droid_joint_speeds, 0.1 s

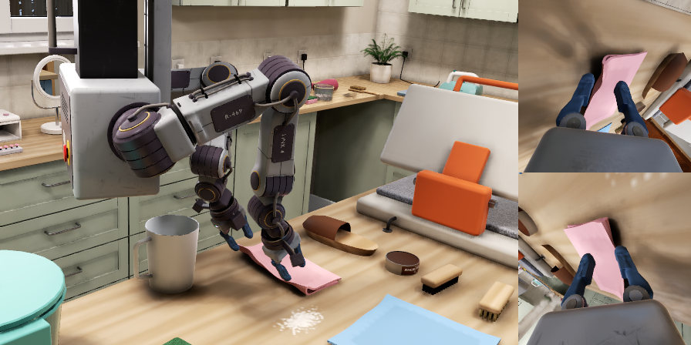R joints 119 2 14 123 5 32 -104, 374 -137 59, 47 17 -86, -83 -25 -50, 30. L joints 103 -18 52 111 71 21 -33, 315 36 57, 49 14 -86, 82 27 51, 30. Torso joints 686. Base. Camera -159 -1230 671, 36 88 -31, 93 -36 6

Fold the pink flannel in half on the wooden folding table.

[0.36, 0.10, 0.18, -0.16, 0.10, -0.91, 0.51, 0.48, 0.30, 0.79, 0.19, 0.18, -0.61, -0.27, -1.22, 0.50, 0.000, 0.000, 0.000, 0.00]
